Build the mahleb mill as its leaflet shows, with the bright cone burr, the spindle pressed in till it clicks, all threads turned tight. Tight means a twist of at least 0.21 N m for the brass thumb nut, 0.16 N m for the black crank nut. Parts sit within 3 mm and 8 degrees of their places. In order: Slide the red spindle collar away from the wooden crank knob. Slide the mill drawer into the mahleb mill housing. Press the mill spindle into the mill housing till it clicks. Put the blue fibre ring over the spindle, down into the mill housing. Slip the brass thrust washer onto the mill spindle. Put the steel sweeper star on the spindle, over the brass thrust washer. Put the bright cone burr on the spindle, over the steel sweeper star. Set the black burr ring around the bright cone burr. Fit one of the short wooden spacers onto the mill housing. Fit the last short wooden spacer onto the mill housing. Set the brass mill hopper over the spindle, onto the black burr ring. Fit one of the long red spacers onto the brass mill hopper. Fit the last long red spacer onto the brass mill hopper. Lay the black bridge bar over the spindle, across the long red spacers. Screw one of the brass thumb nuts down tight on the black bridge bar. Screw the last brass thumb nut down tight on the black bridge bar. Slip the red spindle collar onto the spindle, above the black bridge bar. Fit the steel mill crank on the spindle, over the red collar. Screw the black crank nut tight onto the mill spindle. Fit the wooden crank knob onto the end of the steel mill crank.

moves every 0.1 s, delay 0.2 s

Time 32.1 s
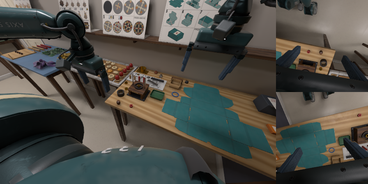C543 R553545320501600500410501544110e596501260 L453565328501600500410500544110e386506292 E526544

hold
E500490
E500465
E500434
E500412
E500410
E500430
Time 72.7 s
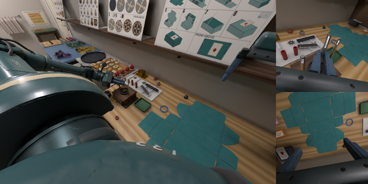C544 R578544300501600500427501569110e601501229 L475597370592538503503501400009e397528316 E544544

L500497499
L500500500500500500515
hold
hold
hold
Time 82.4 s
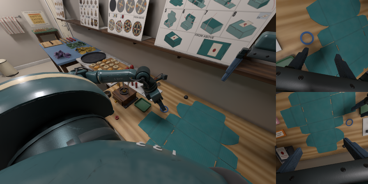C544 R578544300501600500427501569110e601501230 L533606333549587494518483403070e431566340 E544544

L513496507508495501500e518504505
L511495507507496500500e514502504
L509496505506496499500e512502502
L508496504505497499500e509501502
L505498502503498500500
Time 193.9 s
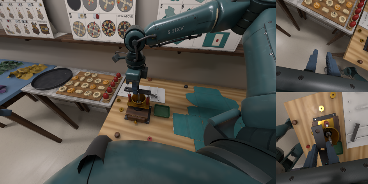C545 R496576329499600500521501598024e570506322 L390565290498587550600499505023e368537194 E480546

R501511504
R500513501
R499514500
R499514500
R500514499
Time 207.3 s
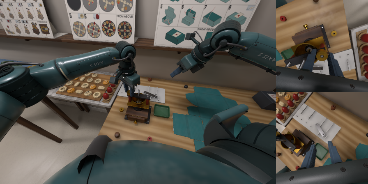C545 R543566346470587540580500560032e621536285 L486589335500600500426500568034e425538291 E480546

L500500500500445500500
L500501500500443500500
L500500500500443500500
L500500500500444500500
L500500500500444499500
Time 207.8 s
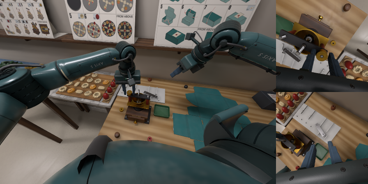C545 R543566346470587540580500560032e621536285 L486589335500600500403500476033e425539291 E480546

L500500500500443499500
L500500500500443500500
L500500500500444500500
L500500500500444500500
L500500500500443500500
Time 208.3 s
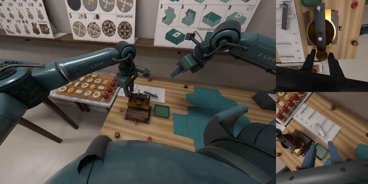C545 R543566346470587540580500560032e621536285 L486589335500600500472500404033e425540291 E480546

L500500500500443500500
L500500500500443499500
L500500500500444499500e500506500
L500500500500444500500
L500500500500443500500
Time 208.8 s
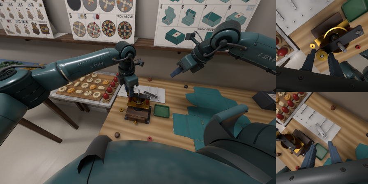C545 R543566346470587540580500560032e621536285 L486589335500600500569500428033e425541291 E480546

L500500500500443500500
L500500500499444500500
L501500500499444500500
L501500500500443500500
L500500500500443500500
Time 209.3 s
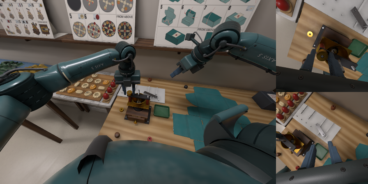C545 R543566346470587540580500560032e621537285 L486590335500600500597500523033e425542291 E480546

L499500500500444500500
L499500500500444500500
L500500500500443500500
L500500500500443500500
L500500500500451500489
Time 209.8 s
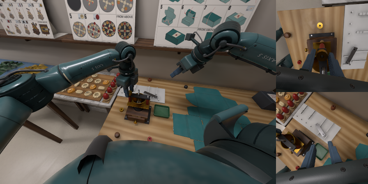C545 R543566346470587540580500560032e621537285 L486590335500600500529500596033e425543291 E480546

L500500500500490500500
L501500500500532500500e501503500
L500500500500553500500
L500500500500557500500
L500500500500557500496
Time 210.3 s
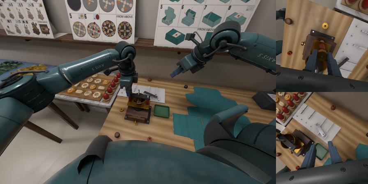C545 R543566346470587540580500560032e621536285 L486589335500600500531500595025e425544291 E480546

L500500500500553500500
L500500500500533500500
L500500500500512500500
hold
hold
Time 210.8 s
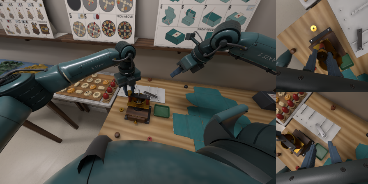C545 R543566346470587540580500560032e621536285 L486589335500600500586500551025e425543291 E480546

L500500500500523500500
L500500500500546500500
L500500500500556500500
L500500500501557500500
L500500500501557500500
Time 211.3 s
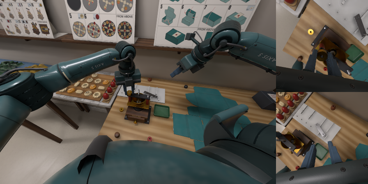C545 R543566346470587540580500560032e621536285 L486589335500600500600500500025e425542291 E480546

L500500500500556500500
L500500500500556500500
L499500500500557500500
L499500500500557500500
L499500500501556500500
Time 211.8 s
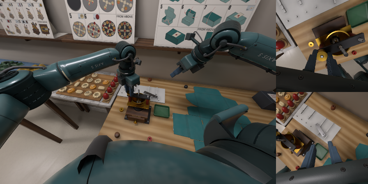C545 R543566346470587540580500560032e621536285 L487589335500600500550500413025e425540291 E480546

L499500500501556500500
L499500500500557500500
L499500500500557500500
L499500500501557500500
L499500500501556500500
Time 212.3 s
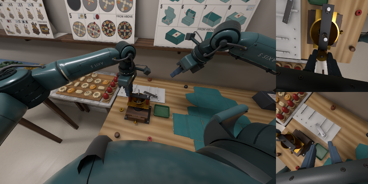C545 R543566346470587540580500560032e621536285 L487589335500600500450500413025e425539291 E480546

L499500500501556500500
L499500501500557500500
L500500501500557500500
L500500501501556500500
L500500501501556500500
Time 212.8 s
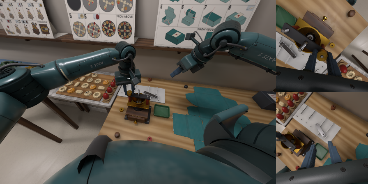C545 R543566346470587540580500560032e621536285 L486589335500600500400500500025e425539292 E480546

L500500501500557500500
L500500501500547500510
L500499500501509500508
L500499500500470500500
L500500500500449500500
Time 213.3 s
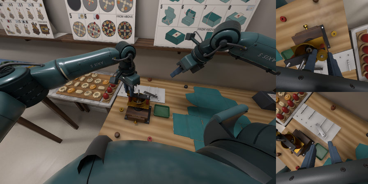C545 R543566346470587540580500560032e621536285 L486589335500600500427500568033e425538291 E480546

L501501500500444500500e501504500
L500501500500444500500
L500500500500444500500
L500499500500443500500
L500500500500443500500
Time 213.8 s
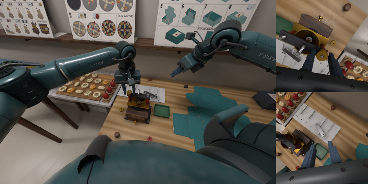C545 R543566346470587540580500560032e621536285 L486589335500600500403500476033e425539291 E480546

L500500500500443499500
L500500500500444499500
L500500500500444500500
L500500500500443500500e501505500
L500500500500443500500
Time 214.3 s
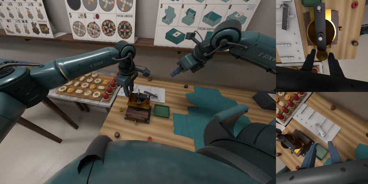C545 R543566346470587540580500560032e621536285 L486589335500600500472500404033e425539291 E480546

L500500500500444500500
L500500500500444500500
L501500500500443500500
L500500500500443500500
L500500500500444500500
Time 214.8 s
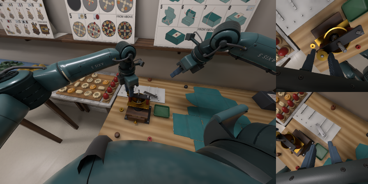C545 R543566346470587540580500560032e621537285 L486590335500600500569500428033e425541291 E480546

L500500500500444500500
L500500500500443500500
L500500500500443500500
L500500500500444500500
L500500500500444500500
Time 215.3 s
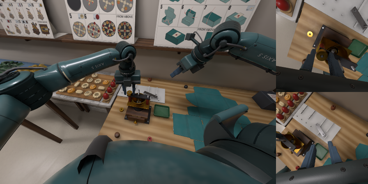C545 R543566346470587540580500560032e621537285 L486589335500600500597500524033e425542291 E480546

L500500500500443500500e501505500
L500501500500443500500
L500500500500444500500
L500500500500444500500
L500500500500451500489
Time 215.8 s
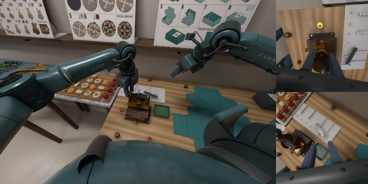C545 R543566346470587540580500560032e621536285 L486589335500600500529500596033e426543291 E480546

L500500500500490500500
L500500500500531500500
L500500500500552500500
L500500500500557500500
L500500500500557500496
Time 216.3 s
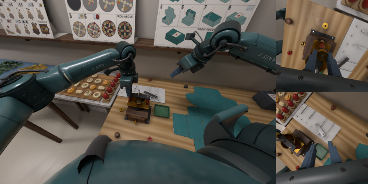C545 R543566346470587540580500560032e621536285 L486589335500600500531500595025e426543291 E480546

L500500500500557500500
L500500500500557500500
L500500500500556500500
L500500500500556500500
L500500500500553500500
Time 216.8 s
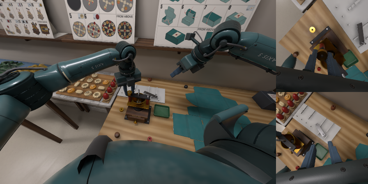C545 R543566346470587540580500560032e621536285 L486589335500600500598500521025e425541291 E480546

L500500500500534500500
L500500500500513500500
hold
hold
L500500500500523500500
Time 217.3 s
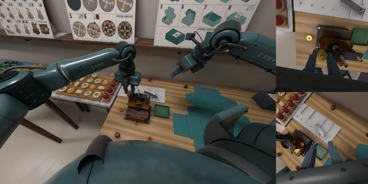C545 R543566346470587540580500560032e621536285 L486589335500600500595500470025e425541291 E480546

L500500500500546500500
L500500500500555500500
L500500500500556500500
L500500500500557500500
L500500500500557500500
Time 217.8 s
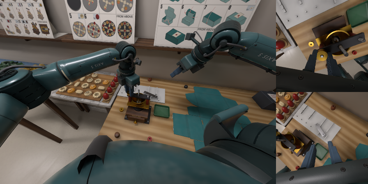C545 R543566346470587540580500560032e621536285 L486589335500600500550500414025e425540291 E480546

L500500500500557500500
L500500500500557500500
L500500500500556500500
L500500500500556500500
L500500500500557500500
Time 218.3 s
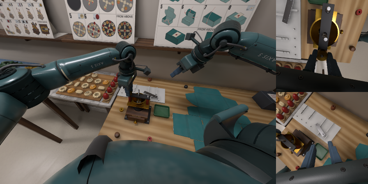C545 R543566346470587540580500560032e621536285 L486590335500600500450500413025e425539291 E480546

L500500500500557500500
L500499500500557500500
L500499500500557500500
L500499500500556500500
L500499500500556500500
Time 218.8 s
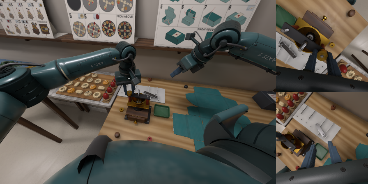C545 R543566346470587540580500560032e621536285 L486590335500600500400500500025e425538291 E480546

L500499500500557500500
L500499500500547500510
L500499500500508500508
L500499500500469500500e499503500
L500500500500450500500
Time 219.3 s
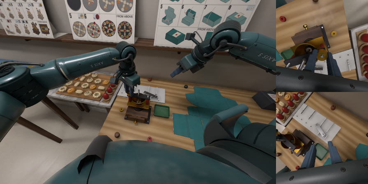C545 R543566346470587540580500560032e621536285 L486589335500600500426500568033e425538291 E480546

L500501500500445500500
L500500500500443500500
L500500500500443500500
L500500500500444499500
L500500500500444499500
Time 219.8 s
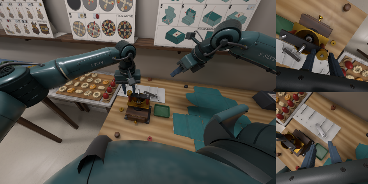C545 R543566346470587540580500560032e621536285 L486589335500600500403500476033e425538292 E480546

L500500500500443500500
L500500500500443500500e501504500
L500500500500443500500
L500501500500444500500
L500501500500444500500
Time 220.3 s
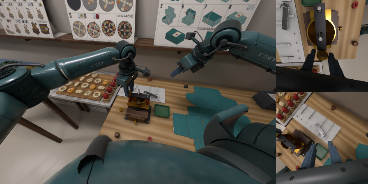C545 R543566346470587540580500560032e621536285 L486589335500600500472500404033e425540291 E480546

L500500500500443500500
L500500500500443499500
L500500500500444499500
L500500500500444500500
L500500500500443500500
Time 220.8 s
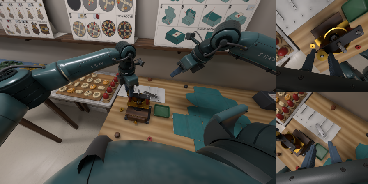C545 R543566346470587540580500560032e621536285 L486589335500600500569500428033e425540291 E480546

L500500500500443500500
L500500500500443500500e501504500
L500500500500444500500
L500500500500444500500
L500500500499443500500
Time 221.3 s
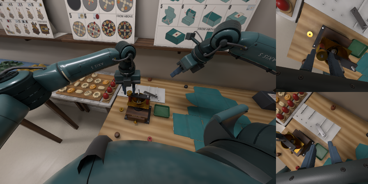C545 R543566346470587540580500560032e621536285 L486589335500600500597500523033e425541291 E480546

L500500500499443500500
L500500500500444500500
L500500500500444500500e501505500
L500500500500443500500
L500500500500451500489
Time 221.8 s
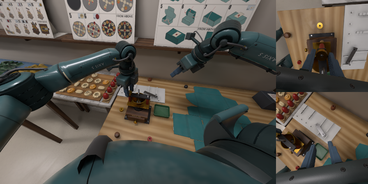C545 R543566346470587540580500560032e621536285 L486589335500600500529500596033e426543291 E480546

L500500500500490500500
L500500500500532500500
L500500500500552500500
L500500500500556500500
L500500500500557500496
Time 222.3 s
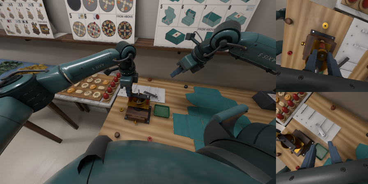C545 R543566346470587540580500560032e621536285 L487589335500600500531500595026e426543291 E480546

L500500500500557500500
L500500500500557500500
L500500500500557500500
L500500500500556500500
L500500500500556500500
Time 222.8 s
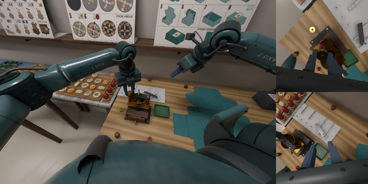C545 R543566346470587540580500560032e621536285 L487589335500600500598500520025e425541291 E480546

L500500500500557500500
L500500500500557500500
L500500500500557500500
L500500500500553500500
L500500500500533500500
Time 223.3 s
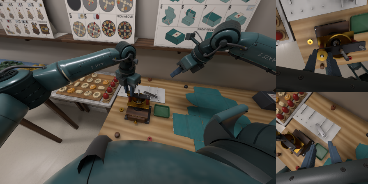C545 R543566346470587540580500560032e621536285 L486589335500600500567500426025e425540291 E480546

L500500500500512500500
hold
hold
L500500500500523500500
L500500500500547500500
